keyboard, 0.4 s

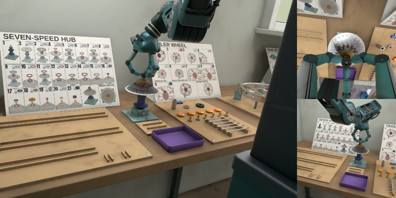R 7 215 900, 0 100 0, 99 0 12, 27, tips 0 -22 136, 19 11 136, -18 10 136. Base. Camera 367, 4 32 95, 99 -11 0

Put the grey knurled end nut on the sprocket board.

> e42 x4 thumb 0 4 1 index -2 -1 1 middle 1 -1 1
